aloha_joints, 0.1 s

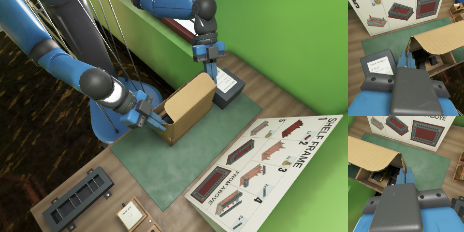R joints -7 6 109 17 -74 -22, 590 -93 169, 61 35 -71, 51 -86 1, 6. L joints 1 5 110 21 -76 -28, 588 144 170, 61 -34 -72, -49 -87 0, 5. Torso joints 772. Base. Camera 786 -231 730, -31 31 -90, 69 72 1
[0.014, 0.092, 1.919, 0.370, -1.330, -0.491, 0.05, -0.119, 0.104, 1.900, 0.291, -1.284, -0.391, 0.06, 0.772, 0.000, 0.000, 0.000]

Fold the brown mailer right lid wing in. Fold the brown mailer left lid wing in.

[-0.095, 0.055, 1.963, 0.149, -1.263, -0.198, 0.00, -0.230, 0.079, 1.931, 0.063, -1.238, -0.091, 0.00, 0.772, 0.000, 0.000, 0.000]
